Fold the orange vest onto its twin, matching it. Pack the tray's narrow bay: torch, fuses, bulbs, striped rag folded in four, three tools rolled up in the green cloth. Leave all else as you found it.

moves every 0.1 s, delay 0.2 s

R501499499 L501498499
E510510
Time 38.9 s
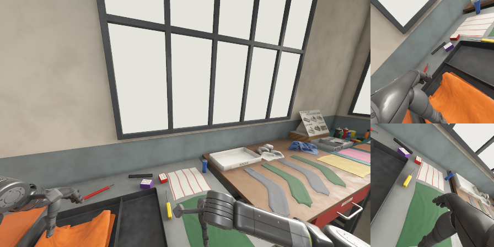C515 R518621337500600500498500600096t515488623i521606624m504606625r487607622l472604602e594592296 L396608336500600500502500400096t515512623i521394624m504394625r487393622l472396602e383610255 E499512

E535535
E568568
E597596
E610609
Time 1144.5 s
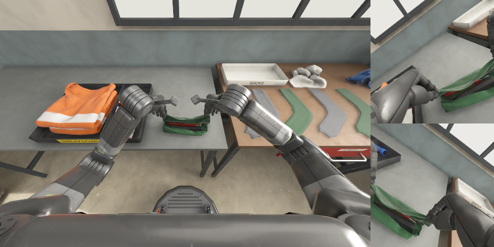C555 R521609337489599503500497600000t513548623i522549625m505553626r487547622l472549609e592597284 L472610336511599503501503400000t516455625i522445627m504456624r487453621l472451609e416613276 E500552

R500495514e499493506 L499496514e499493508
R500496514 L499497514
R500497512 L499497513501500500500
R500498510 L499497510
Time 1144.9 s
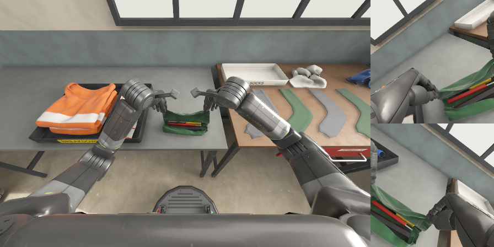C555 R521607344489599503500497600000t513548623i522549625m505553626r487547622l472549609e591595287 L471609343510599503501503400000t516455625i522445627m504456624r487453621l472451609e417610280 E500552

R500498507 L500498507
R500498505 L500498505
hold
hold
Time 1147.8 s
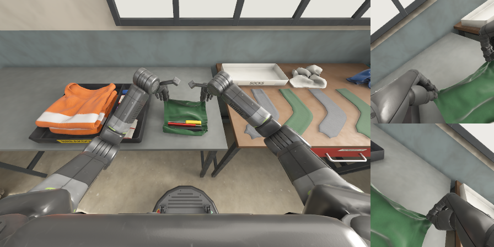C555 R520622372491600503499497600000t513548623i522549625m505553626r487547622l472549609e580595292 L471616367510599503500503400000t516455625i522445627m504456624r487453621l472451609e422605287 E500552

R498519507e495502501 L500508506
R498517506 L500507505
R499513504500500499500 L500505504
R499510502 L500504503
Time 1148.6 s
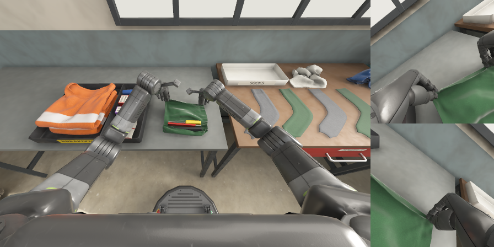C555 R520635378493600504499496600000t513548623i522549625m505553626r487547622l472549609e576597292 L471622373510599503500503400000t516455625i522445627m504456624r487453621l472451609e424605287 E500552

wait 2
Rt508538474i496475486
Rt506527484i497484492m500490494r500504500l499504500
Rt503503497i499500498m500501497r500511501l499509500
Rt502484502i499513501m500509499r499516501l500514500
Rt502481502i500514500m500510499r500511500
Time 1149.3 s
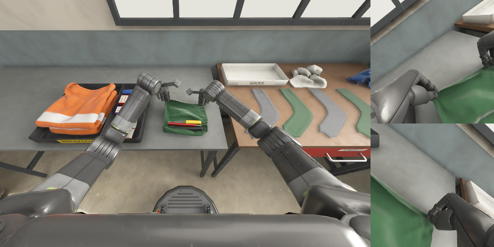C555 R520635378493600504499496600000t513549622i522550625m504554626r487552622l472553609e576597292 L471622373510599503500503400000t516455625i522445627m504456624r487453621l472451609e424605287 E500552

Ri500510500l500507500
Rt500493501i499504500m500503500l501504500
Rt500499500i499501500
hold
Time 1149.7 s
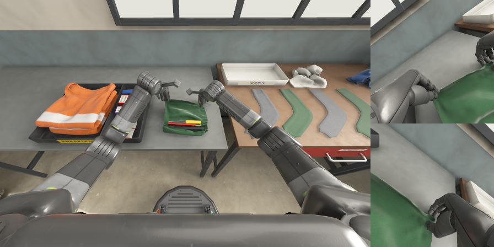C555 R520636378493600504499496600017t515531624i522563625m504563625r487563622l472564609e576597292 L471622373510599503500503400000t516455625i522445627m504456624r487453621l472451609e424605287 E500552

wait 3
R500495499
R500490499
R500484499500500499500
R500481497500500498500
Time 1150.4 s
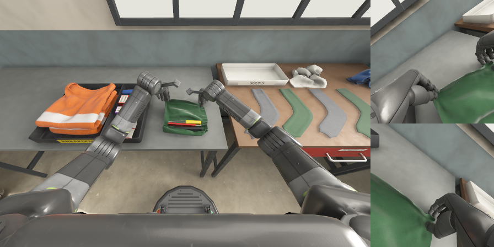C555 R520634378493600504499496600017t515531624i521563625m504563625r487563622l473566609e576597293 L471622373510599503500503400000t516455625i522445627m504456624r487453621l472451609e424605287 E500552

R501478493500499497500
R503477488500498496500
R504480481499495496500
R504485475499493496500
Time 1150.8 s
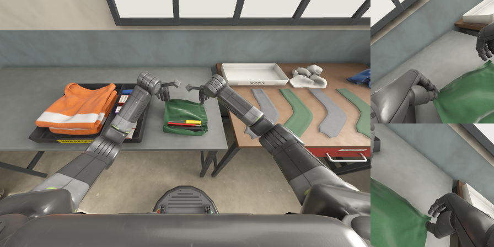C555 R520628376496600504498496600017t515531624i521563625m504563625r487563622l473566609e577595294 L471622373510599503500503400000t516455625i522445627m504456624r487453621l472451609e424605287 E500552

R504490472499492497500
R504492471499492497500
R502494470499492497500
R501496469500492497500e516499491
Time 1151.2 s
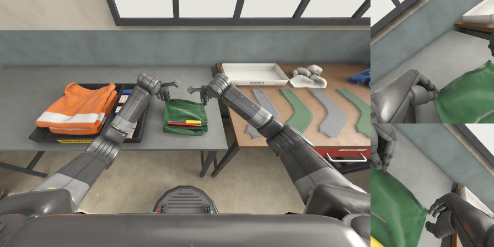C555 R522622365501600503488498599017t515531624i521563625m504563625r487563622l473566609e584594291 L471622373511599503500503400000t516454625i522445627m504456624r487453621l472451609e424605287 E500552

R500499469500492497500
R500500470500492497500
R499501469499492497500
R499500470500492497500
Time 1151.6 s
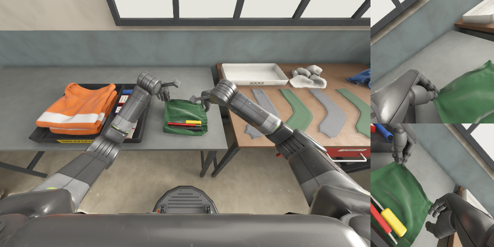C555 R522622353505600503477498597017t515531624i521563625m504563625r487563622l473566609e590595287 L471622373510599503500503400000t516454625i522445627m504456624r487453621l472451609e424605287 E500552

R499502470500493497500
R499503470500493497500
R499505470500493497500
R500506471500493498500
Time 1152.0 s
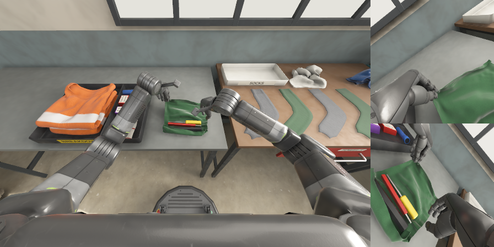C555 R522622343509600504468499595017t515531624i521563625m504563625r487563622l473566609e594595284 L471622373510599503500503400000t517454625i522445627m504456624r487453621l472451609e423605287 E500552

R500506474500495498500
R500506479500496498500
R499505484500497498500
R499504488500497499500
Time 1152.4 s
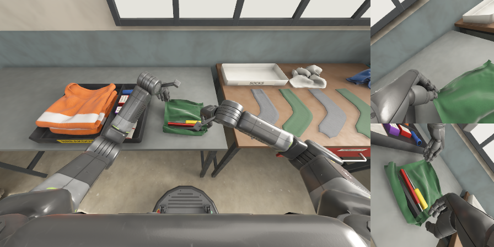C555 R523625333511599505460500592017t515531624i521563625m504563625r487563622l473566609e598597280 L471622373510599503500503400000t517454625i522445627m504456624r487453621l472451609e423605287 E500552

hold
hold
hold
hold
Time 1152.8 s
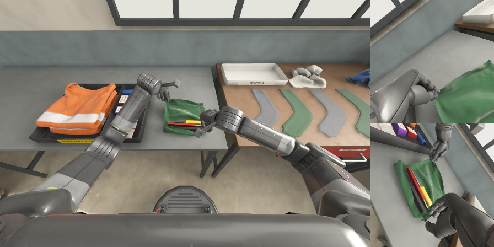C555 R522626329512599506457500590017t515531624i521563625m504563625r487563622l473566609e599598278 L471622373510599503500503400000t517454625i522444627m504456624r487453621l472451609e424605287 E500552

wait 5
R500500499
R500502498
R500504497
R500505497
R500505498e502499499
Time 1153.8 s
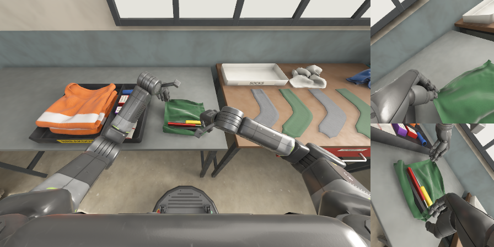C555 R523627329512599506457500590017t515531624i521563625m504563625r487563622l473566609e599598277 L471622373510599503500503400000t517454625i522444627m504456624r487453621l472451609e424605287 E500552

R500506498
R501505498
R501505498
R500505499
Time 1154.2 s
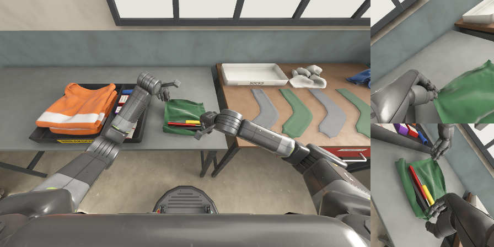C555 R523630328512599506457500590017t515531624i521563625m504563625r487563622l473566609e600598276 L471622373510599503500503400000t517454625i522444627m504456624r487453621l472451609e423605287 E500552

R499506499
R499505499
R500505499
R500505499
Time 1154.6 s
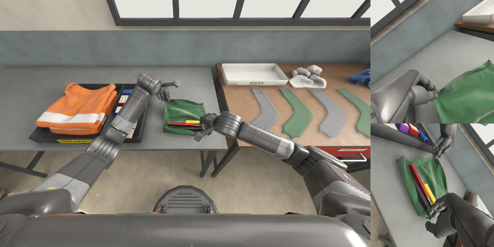C555 R523632328512599506457500590017t515531624i521563625m504563625r487563622l473566609e600599275 L471622373510599503500503400000t517454625i522444627m504456624r487453621l472451609e423605287 E500552

R500504499
R500502500
hold
hold
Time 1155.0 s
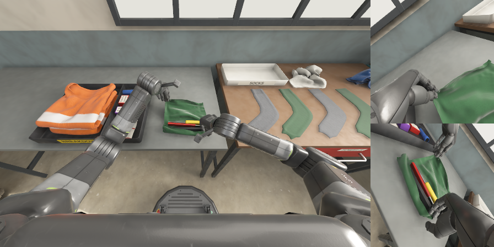C555 R523634328512599506457500590017t515531624i521563625m504563625r487563622l473566609e600600275 L471622373510599503500503400000t516454625i522444627m504456624r487453621l472451609e424605287 E500552

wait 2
R499499499t500504500i500496500m500496500r500494500l500495500
hold
R499499500t500504500i500495500m500496500r500494500l500495500
Rt500503500i500495500m500496500r500494500l500495500
R499499500501500500500t500503500i500495500m500496500r500494500l500495500
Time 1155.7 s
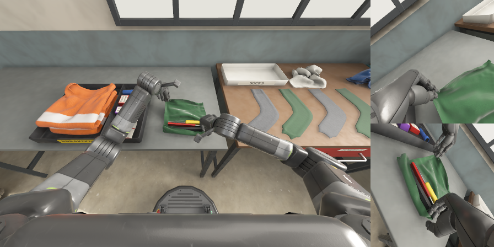C555 R523634328512599506457500590010t515534624i521559625m504560625r487558622l473561609e600600275 L471622373510599503500503400000t517454625i522444627m504456624r487453621l472451609e423605287 E500552

Rt500503500i500495500m500496500r500494499l500495500
Rt500504500i500495500m500495500r501494499l500495500
R500499499t500504500i500495499m500495500l500495500
Rt500504500i500494499m500495500l500495500
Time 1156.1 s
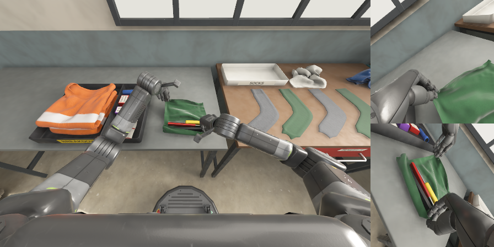C555 R523635328512599506457499590003t515537624i521554625m504556625r487551622l472556609e600600275 L471622373510599503500503400000t517454625i522444627m504456624r487453621l472451609e423605287 E500552

Rt500505500m500495500r500499500
Rt500506500m500496500
Rt501507500
Rt501506499m500499500
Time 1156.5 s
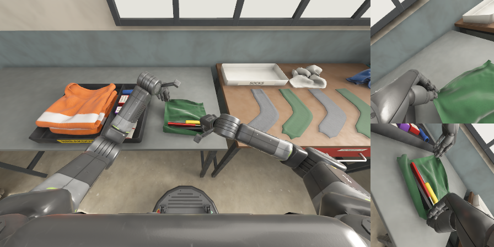C555 R523635328512599507457499590000t514539625i521551626m504549625r488547621l472550610e600600275 L471622373510599503500503400000t516454625i522444627m504456624r487453621l472451609e423605287 E500552

Rt503522491i498487495m501493497
Rt505539480i497479489m501488493
Rt508548470i497472485m501485491
Rm501485491
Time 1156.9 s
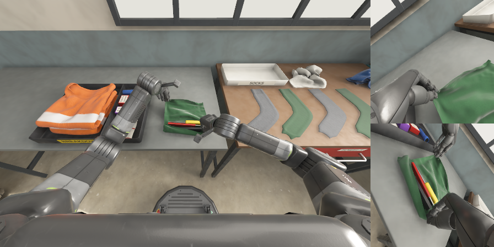C555 R523635328512599506457499590000t514543625i521550625m504549626r488547621l472549609e600600275 L471622373510599503500503400000t516454625i522444627m504456624r487453621l472451609e423605287 E500552

Rt508543472
hold
Ri496475486
hold
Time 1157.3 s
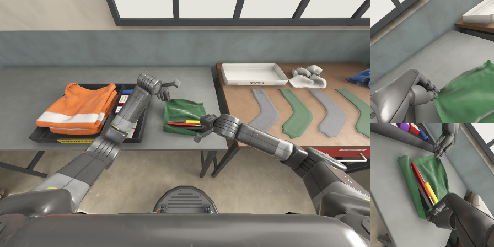C555 R523635328512599506457499590000t512549623i521547625m503549626r488547621l472549609e600600275 L471622373510599503500503400000t517454625i522444627m504456624r487453621l472451609e423605287 E500552

R500498499500501500500
R500497499500502500500
R500495500499503501500t509541473
R499493501499504502500
R500492502499506502500
R500491503499508503500
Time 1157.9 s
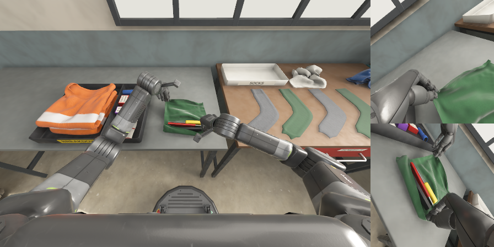C555 R523633329512599505460500592000t512549623i522547624m503549626r488547621l472549609e599600275 L471622373510599503500503400000t517454625i522444627m504456624r487453621l472451609e423605287 E500552

R500490506499511504500
R500492507499512503500i496476486
R500494508499512503500
R500495509499512503500t503495502i500503501m501501499r500504500l500502500
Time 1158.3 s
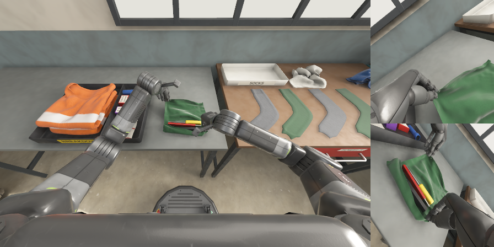C555 R523631330508600503469500595000t512549623i522547624m503549626r488547621l472549609e598601276 L471622373510599503500503400000t517454625i522444627m504456624r487453621l472451609e423605287 E500552

R501496510500513502500t503494501i499504501l500504500
R500497510500513502500i499502500
R500498510500514502500t502499499i499498499l500502500
R500500510500514502500t504519491i499489495m501494496
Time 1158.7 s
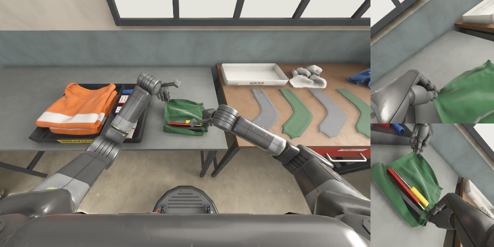C555 R523629334505600500486500599000t513546624i522551626m503551626r488550621l472551609e594602278 L471622373510599503500503400000t517454625i522444627m504456624r487453621l472451609e424605287 E500552

R501501509500513502500t504520491i499489495e491502505
R500501507500510502500t503513494i499492497m500496498
R501501505501508501500t502504498i500497499m500497499
R500501503501506500500t501498500i500500501m500499500
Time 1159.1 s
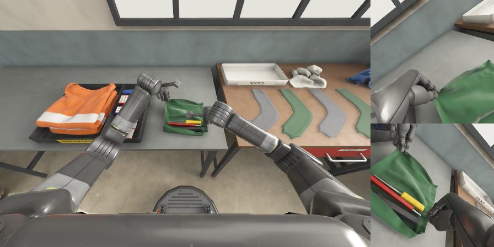C555 R523629338501600499507501600000t513548622i522550625m504551626r488551621l472553609e589604280 L471622373510599503500503400000t517454625i522444627m504456624r487453621l472451609e424605287 E500552

Rt501498500
R500499500500501500500
R500499500
hold
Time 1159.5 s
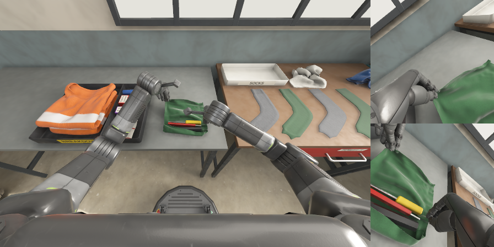C555 R523630340501600500514500599000t513546623i522551626m503551626r488551621l472553609e587604281 L471622373510599503500503400000t517454625i522444627m504456624r487453621l472451609e424605287 E500552

hold
R499498498t501500500i501500500m499500500
R497497496500499500500t501495500i501504501m499504500r500504501l500504500
R495495494500498500500t500487501i501512501m499511501r500510500l500508500
